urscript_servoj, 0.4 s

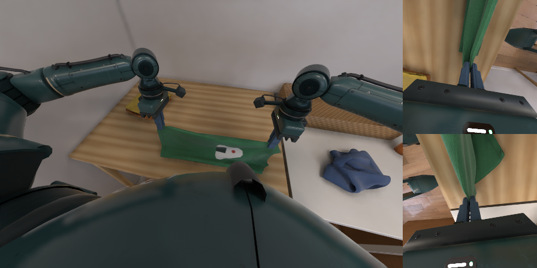R joints 82 42 -85 110 92 -95 -23, 394 -146 903, -14 1 -99, 99 3 -14, 4. L joints 78 59 -80 116 92 -97 -30, 378 241 905, -14 -1 -99, -99 -4 14, 5. Torso joints 355. Base. Head 14 53. Camera 101 18 1275, 59 15 -79, 25 -97 0
servoj([1.4381, 0.7245, -1.4771, 1.9263, 1.6104, -1.6512, -0.3987]) # right
rq_move(246) # right
servoj([1.3670, 1.0213, -1.3910, 2.0255, 1.5973, -1.6878, -0.5257]) # left
rq_move(243) # left
set_torso([0.355])
set_base([0.000, 0.000, 0.0000])
set_head([0.2482, 0.9187])

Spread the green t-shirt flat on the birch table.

servoj([1.4157, 0.6749, -1.4918, 1.7977, 1.6333, -1.6668, -0.4737]) # right
rq_move(249) # right
servoj([1.3487, 0.9609, -1.4093, 1.9030, 1.6060, -1.7031, -0.5854]) # left
rq_move(240) # left
set_torso([0.356])
